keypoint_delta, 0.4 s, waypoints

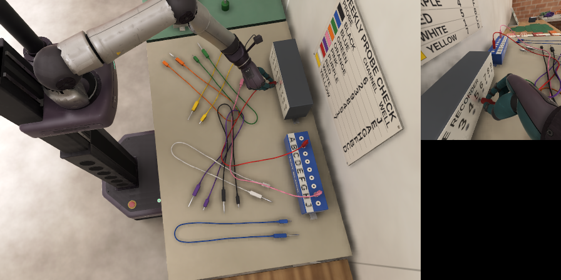R 181 1111 619, 67 73 12, 14 3 -99, 1, tips 17 35 124, 19 57 126, 6 45 63, -10 43 56, -22 42 51. Base. Camera 1168, -5 94 33, 100 5 0

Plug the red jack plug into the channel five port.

R508498507499501496498501505t505536482i505464478r500500500l500500501 B500500500
